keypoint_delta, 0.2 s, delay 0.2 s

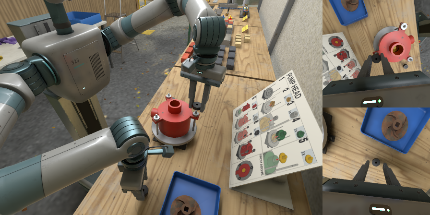R -75 535 217, 0 100 0, -9 0 -100, 52. L 122 393 445, 0 100 0, -84 0 54, 33. Base. Camera 586, -2 67 75, 100 2 0

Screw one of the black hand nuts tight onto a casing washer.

R501499502 L501500502508500495491500505 B500500500
